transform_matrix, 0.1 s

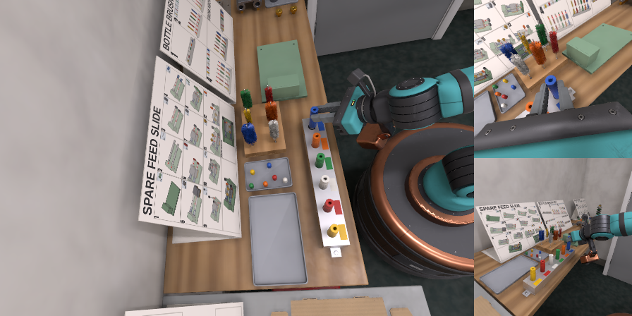R 488 -225 107, 58 -58 -57, -70 -71 0, 19. Camera 709 144 731, 3 -46 -89, -94 29 -18
matrix: 0.404 -0.703 0.585 0.488 -0.401 -0.711 -0.578 -0.225 0.822 -0.001 -0.569 0.107; gripper: 0.019

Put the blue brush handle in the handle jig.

matrix: 0.404 -0.703 0.585 0.489 -0.401 -0.711 -0.578 -0.224 0.822 -0.001 -0.570 0.100; gripper: 0.000
